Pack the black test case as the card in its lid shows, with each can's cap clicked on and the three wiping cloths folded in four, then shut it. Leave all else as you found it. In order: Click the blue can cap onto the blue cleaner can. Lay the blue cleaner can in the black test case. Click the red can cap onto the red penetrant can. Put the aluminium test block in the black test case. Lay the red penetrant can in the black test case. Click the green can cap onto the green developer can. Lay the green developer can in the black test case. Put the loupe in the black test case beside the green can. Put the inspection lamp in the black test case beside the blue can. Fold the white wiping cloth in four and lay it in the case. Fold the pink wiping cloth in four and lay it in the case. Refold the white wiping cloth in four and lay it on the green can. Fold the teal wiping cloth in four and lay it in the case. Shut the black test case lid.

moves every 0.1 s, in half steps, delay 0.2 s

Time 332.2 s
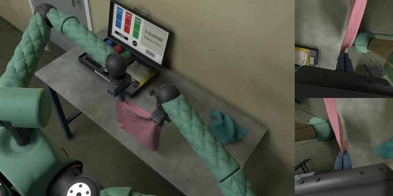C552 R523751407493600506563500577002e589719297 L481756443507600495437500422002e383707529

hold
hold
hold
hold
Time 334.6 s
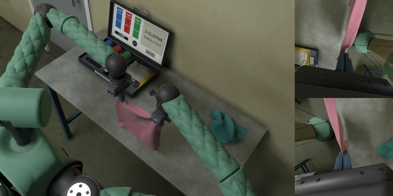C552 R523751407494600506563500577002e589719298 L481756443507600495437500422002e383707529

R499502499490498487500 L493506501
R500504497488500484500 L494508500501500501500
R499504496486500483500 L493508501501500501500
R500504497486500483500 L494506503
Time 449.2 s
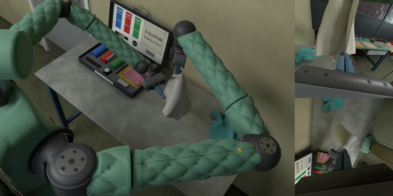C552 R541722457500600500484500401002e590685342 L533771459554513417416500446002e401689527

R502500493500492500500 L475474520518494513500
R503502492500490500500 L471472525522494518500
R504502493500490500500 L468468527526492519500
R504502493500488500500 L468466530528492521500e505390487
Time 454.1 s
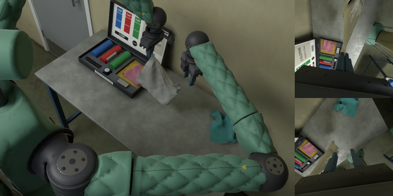C552 R554724447501600503542502409044e592686327 L510723483492599507437500423002e419583472

R514518492509466492500
R514516492509466492500e501508472
R513516493507466493500
R513516490507464493500
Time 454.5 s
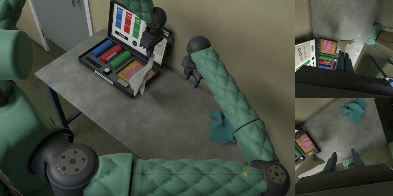C552 R558728446505599509563504423044e592688320 L510723483492599506437500423002e418583472

R512520492510464493500
R513518493510466493500
R514518492509466492500
R513518493509466492500
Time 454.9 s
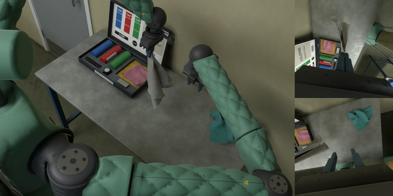C552 R561732444507598518581505442044e591690313 L510723483492600506437500423002e418583472

R513516493510466493500
R510516493510466493500
R507518493509466492500e496508479
R507520496509466492500e496508481
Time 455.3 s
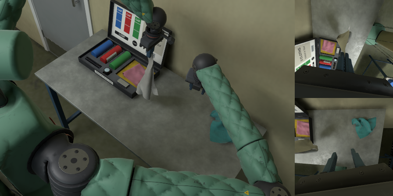C552 R565736443506596526593503464044e591692306 L510723483492600506437500423002e418583472

R506520497510466493500e496508479
R506522497514468498500
R501524499518470502500
R500526500521472505500
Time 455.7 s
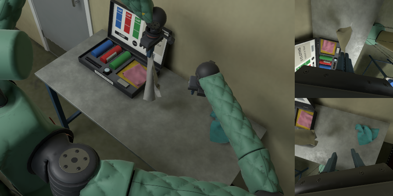C552 R567741442504594533599500489044e590693299 L510723483492600506437500423002e419583472

R499528501522474506500
R494528503524474508500
R491530503524474508500
R490530504524474508500
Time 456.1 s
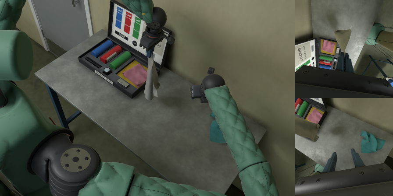C552 R568748442492588547599504509044e587697290 L510723483492600506437500423002e418583472

R490528504524474508500
R490528504524474508500
R490528504524474508500
R490530504524472508500
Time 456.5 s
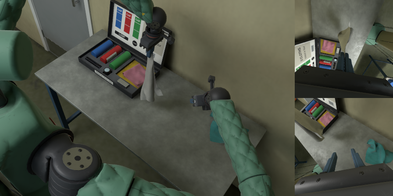C552 R566754443477578558595506529044e586701285 L510723483492600506437500423002e418583472

R491528503524474508500
R489528502524474508500
R486526502524474508500
R487524504524472508500
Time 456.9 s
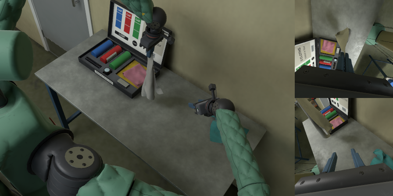C552 R565761444461566565588505548044e584707283 L510723483492600506437500423002e418583472

R486526505525474509500e494552522
R483528508526478514500
R479532509526484519500
R474532513525486523500
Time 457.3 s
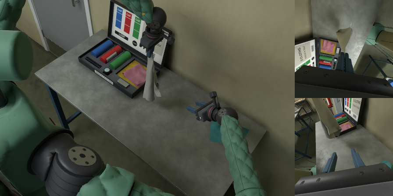C552 R563767445445551566577501564044e582717285 L510723483492600506437500423002e418583472

R474530513525488523500
R476526515522490520500
R478520512519492518500
R481512509514492515500e475570529
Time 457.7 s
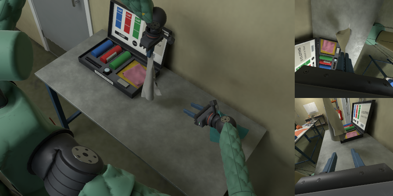C552 R558775448431528567570500572044e578732289 L510723483492600506437500423002e418583472

R486510505510494510500e477560525
R491504503505498506500
hold
hold
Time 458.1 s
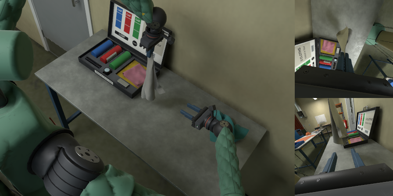C552 R556778449426515566566500575044e574742291 L510723483492600506437500423002e418583472

hold
hold
R496498501
R493498504
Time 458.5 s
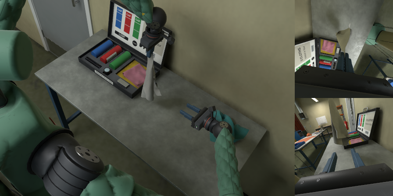C552 R556778449426515566566500575044e574742291 L510723483492600506437500423002e418583472

hold
hold
hold
hold
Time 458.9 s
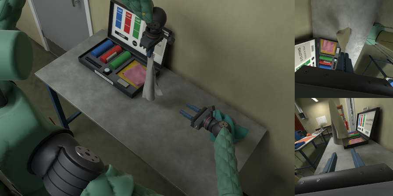C552 R555778450426515566566500575044e574743292 L510723483492600506437500423002e418583472

hold
hold
hold
hold
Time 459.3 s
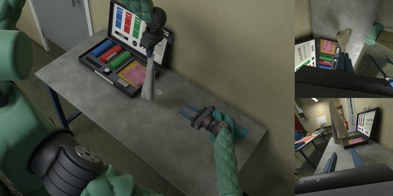C552 R555778450426515566566500575044e574743291 L510723483492600506437500423002e418583472

hold
hold
R497496500
hold
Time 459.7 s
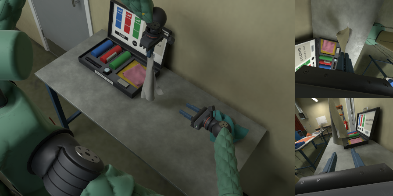C552 R555778450426515566566500575044e574743291 L510723483492600506437500423002e418583472

hold
hold
hold
hold
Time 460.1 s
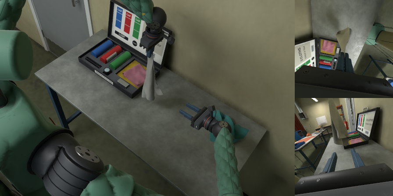C552 R555778450426515566566500575044e574743292 L510723483492600506437500423002e418583472

hold
R491494503499498496497
R484490507497496494500
R476482512495496491500
R470478518493494490497
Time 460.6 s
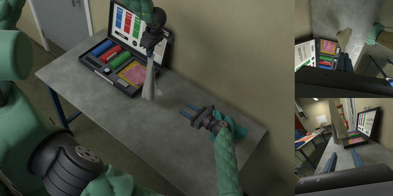C552 R554777451426517565565499576041e574742292 L510723483492600506437500423002e418583472

R463474522490492487500
R458472523489490486500
R458472523488490484500e521472549
R457472524488490484500e521470552
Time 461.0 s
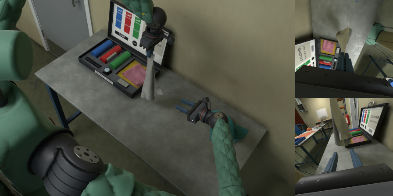C552 R547773455424527559561499579038e577738298 L510723483492600506437500423002e418583472

R457472524488490484500
R457474524488490484497
R453482525490492487500
R452494528495496491500
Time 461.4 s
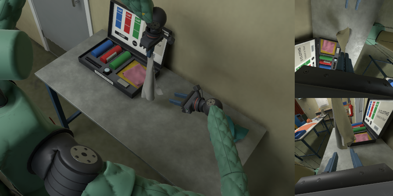C552 R539768460424541550555500583038e582731307 L510723483492600506437500423002e419583472

R451508527497498494500e500510550
R453514525e496516545
R458518523e493520539
R464516520e492522535
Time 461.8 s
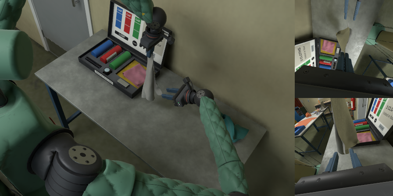C552 R529769466425546548553499585035e582731314 L510723483492600506437500423002e419583472

R473514515e493518531
R479508509
R487502504500500500500
R493498501
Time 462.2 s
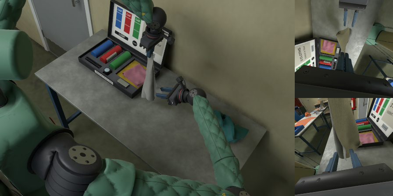C552 R524773470425546548553500585035e581734319 L510723483492600506437500423002e419583472

hold
hold
R497496500500500500497
hold
R497498500500500500497
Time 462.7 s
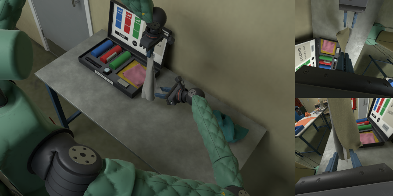C552 R523773470425546548553500585035e581734319 L510723483492600506437500423002e419583472

hold
R497496500500500500497
hold
R497496500500500500497
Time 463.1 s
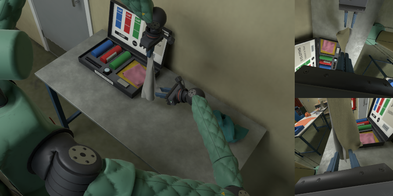C552 R523773470425545548553500585026e581734319 L510723483492600506437500423002e419583472

R496498498
R496498498499500499497
hold
R497496500501500499497
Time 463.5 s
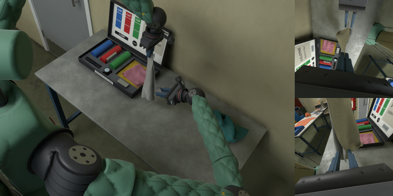C552 R523773470425545547553500585020e581734319 L510723483492600506437500423002e419583472

hold
R497498500500500500497
hold
R497496500500500500497
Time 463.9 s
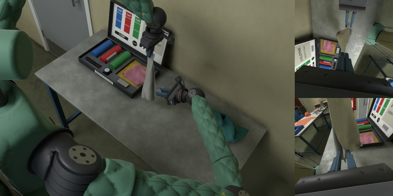C552 R523773470425546548553499585014e581734319 L510723483492600506437500423002e419583472

hold
R496496498500500500497
R496498498
R497498500500500500497
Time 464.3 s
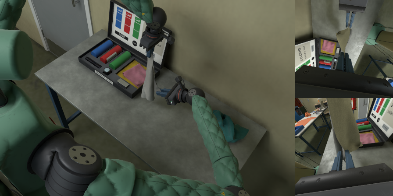C552 R523773470425545548553500585006e581734319 L510723483492600506437500423002e419583472

hold
hold
hold
hold
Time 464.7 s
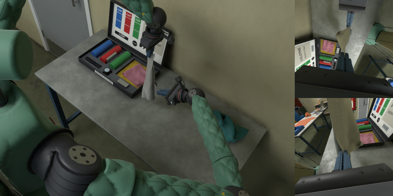C552 R523773470425545548553500585002e581734319 L510723483492600506437500423002e419583472

R499492490497500494500 L492500494e512520519
R502486482495502491500 L486506488e506524527
R505478470490504487500 L479510481e503528533
R508474459488504484500 L475516474e505524523
R513468449486504480500 L470520468e512516510
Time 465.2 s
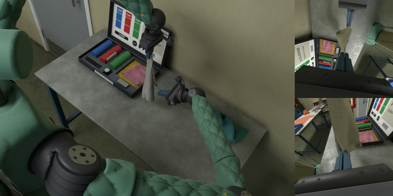C552 R524771467428551547554500584002e583729316 L509725480492599507437500423002e417584475

R514464442484504477500 L469522464e517510500
R516462441484504474500 L469522461499500499500e518508499
R515464440481504474500 L466524461
R510468441482506475500 L466526464
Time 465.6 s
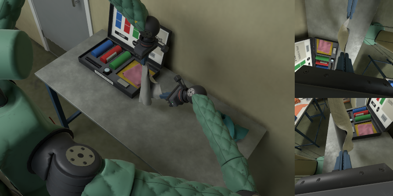C552 R528764455439567543557500582002e587716308 L503730473493600506437500423002e417583473

R506470439482506475500 L466528464
R503476439482504475500 L467526465
R500480439481502474500 L467526465
R495486442480502475500 L469528464499500499500
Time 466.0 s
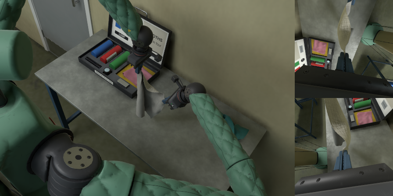C552 R530759442454581535561500580002e588706301 L496736466493600506437500423002e420582469

R493488443480502475500 L467530462e525518504
R489490444481500477500 L469528464e522520509
R488492443481500477500 L470528465e524520508
R485494440480502475500e504478504 L469528464e527520505
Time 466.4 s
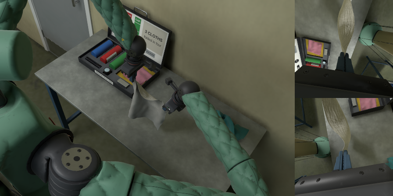C552 R530756430470592524562500579002e589700299 L490742458494600505437500423002e423582467

R485494440481502474500 L469528464499500499500e527520505
R485494440480502475500 L469528464e528522504
R485494440480502475500 L469530464e528524504
R487494449482500478500 L473526468e527524505
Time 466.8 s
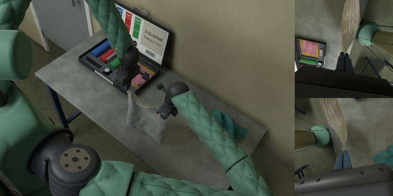C552 R527756417487599510563500578002e589696299 L484749451494600505437500423002e427583465

R487494454485500481500 L477520472497500500500
R488496464488500487500 L484510483
R491496476490502490500
R493496487 L496498498
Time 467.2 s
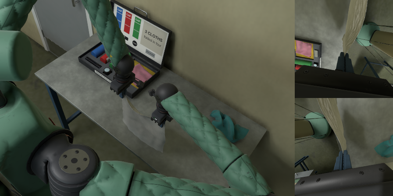C552 R525755408501600500563500578002e590695301 L480754445494600504437499423002e431585463

hold
hold
hold
hold
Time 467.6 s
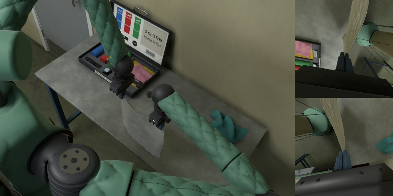C552 R525755406503600498563500577002e590694302 L480754445494600504437499423002e431585463

hold
hold
hold
hold
